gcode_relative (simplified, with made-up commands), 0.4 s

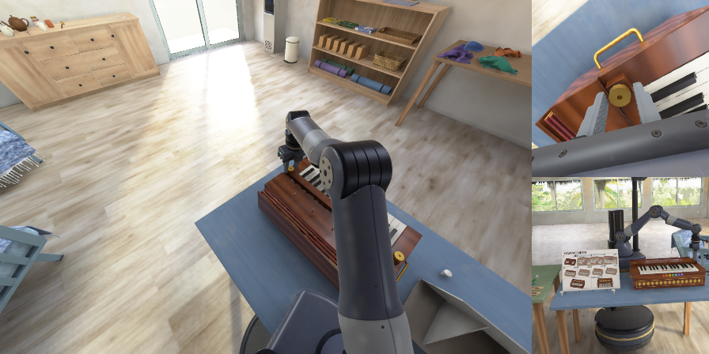R 488 443 176, 0 0 -100, 89 -45 0, 36. Base. Camera 2 201 775, 50 38 -78, 61 -79 0

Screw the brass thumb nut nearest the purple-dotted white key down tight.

G91 G1 X0.0 Y0.1 Z-0.9 A0.1 B-0.2 C16.6 S36.3
